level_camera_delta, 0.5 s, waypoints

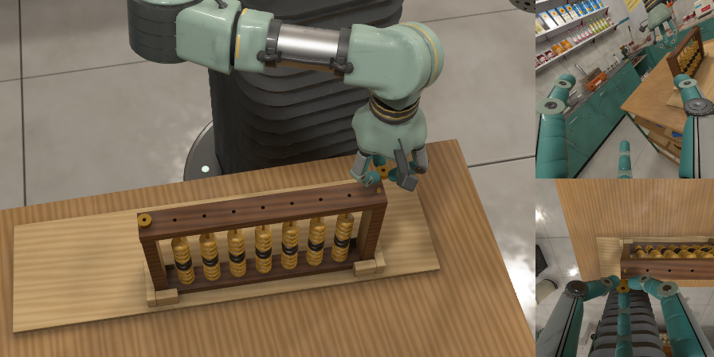R 161 917 588, 3 100 2, -93 3 37, 14, tips 0 -17 145, 12 7 145, -14 7 145. L 510 873 779, -49 7 -87, -87 4 49, 142, tips 0 82 147, 71 -41 147, -71 -41 147. Camera 2013, 0 85 53, 100 0 0

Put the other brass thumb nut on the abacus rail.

R500506498500499500486t500507497i492496496m509494496 L500500500500500500500
